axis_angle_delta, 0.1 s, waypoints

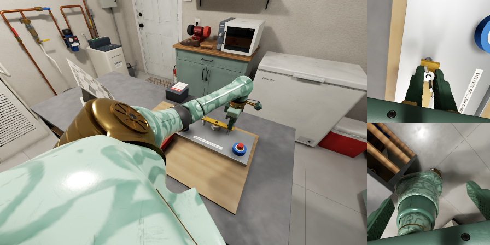R 374 -172 163, 0 0 -100, 0 -100 0, 110. L 521 439 79, 0 -1 -100, -84 -54 1, 15. Base. Head 64 42. Camera 85 74 575, 32 66 -67, 90 -44 0

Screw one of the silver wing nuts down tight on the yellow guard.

right position: 0.0 0.1 0.0
left position: 0.1 0.2 0.0; rotation: 0.01 -0.01 -1.00 36.7; gripper: 0.0
base: 0.0 0.0 0.0
head: -0.5 -0.1
